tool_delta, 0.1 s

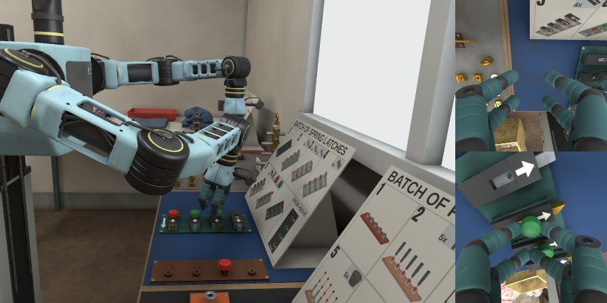R -29 368 884, -23 97 7, -29 0 -96, 18, tips 18 -17 131, 19 17 131, -19 4 127, -19 -7 127. L 26 229 1093, 0 100 -1, 10 -1 -99, 30, tips 19 23 131, 19 -23 131, -19 -23 131, -19 23 131. Base. Camera 419, 1 24 97, 100 -4 0

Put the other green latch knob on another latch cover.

R504490500518500573485t500514495i500477489m500490495r500510495 L500500500500500500501t500501500i500500500m500500500 B500500500
